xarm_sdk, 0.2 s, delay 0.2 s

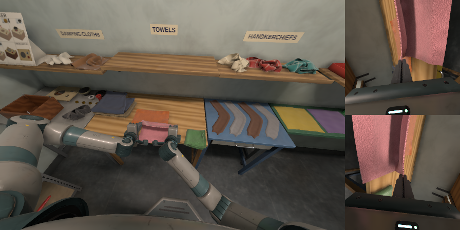R 588 32 864, 88 -8 -48, 48 0 88, 3. L 587 274 865, 88 7 -48, -48 0 -88, 3. Base. Camera 133 10 1487, 67 7 -74, 10 -100 0
right.set_servo_cartesian([588.3, 31.5, 864.4, 118.4, 1.9, 86.0])
right.set_gripper_position(18)
left.set_servo_cartesian([587.1, 274.2, 864.9, -118.5, 1.9, -86.7])
left.set_gripper_position(17)
base.move(0.0, 0.0, 0.0)

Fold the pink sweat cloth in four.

right.set_servo_cartesian([550.9, 32.1, 841.6, 111.0, 1.5, 85.8])
right.set_gripper_position(0)
left.set_servo_cartesian([546.9, 274.1, 841.7, -111.1, 1.3, -86.5])
left.set_gripper_position(0)
